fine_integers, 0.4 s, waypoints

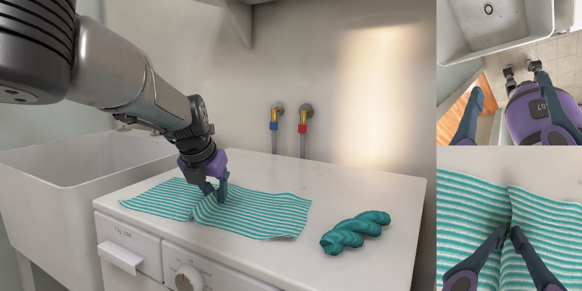R 579 -445 18, 50 7 -86, 13 -99 0, 5. L 375 93 252, 0 0 -100, 0 -100 0, 100. Camera 107 -800 273, 78 58 -24, 59 -81 -2
57895,-44502,1768,-29910,-2009,-8096,525,37515,9266,25198,31414,-2,2,10000

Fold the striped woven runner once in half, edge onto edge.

57847,-44216,2522,-29955,-1943,-8018,540,37517,9261,25198,31412,-1,-3,10000
